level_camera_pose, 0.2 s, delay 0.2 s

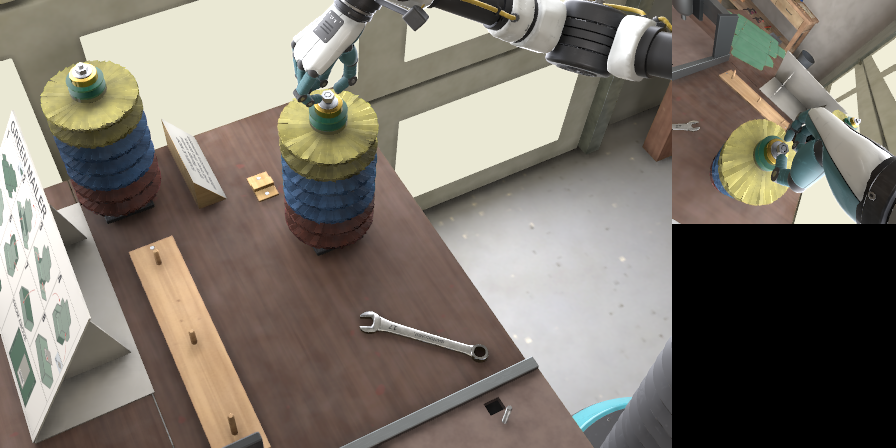R -15 913 903, 0 100 0, -82 0 -58, 11, tips 17 28 106, 18 66 107, 6 43 74, -10 40 66, -21 39 59. Base. Camera 1242, 0 81 59, 100 0 0
R496728476500600500418500442011t500500500i500500500m500500500r500500500l500500500 B500500500

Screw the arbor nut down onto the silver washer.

R496729476500600500415500448004t500505500i500496500
